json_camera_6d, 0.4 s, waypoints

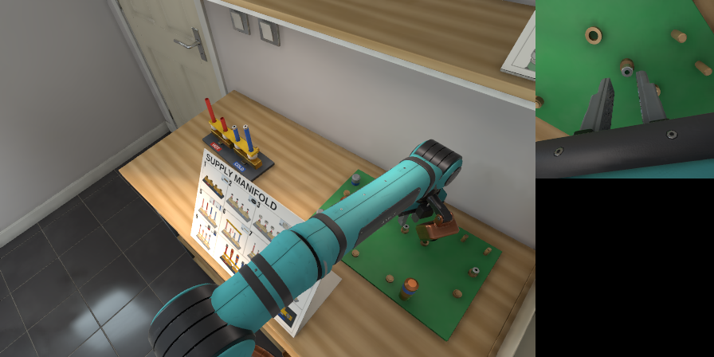R 372 107 831, 12 61 78, 97 -25 5, 27. Base. Camera 833, -13 -61 -78
{"arm": {"position": [0.372, 0.107, 0.831], "rotation": [-0.222, -0.753, 0.619, 0.968, -0.247, 0.046], "gripper": 0.027}, "base": [0.000, 0.000, 0.000]}

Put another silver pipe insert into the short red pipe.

{"arm": {"position": [0.379, 0.126, 0.857], "rotation": [-0.220, -0.750, 0.624, 0.967, -0.250, 0.041], "gripper": 0.027}, "base": [0.000, 0.000, 0.000]}
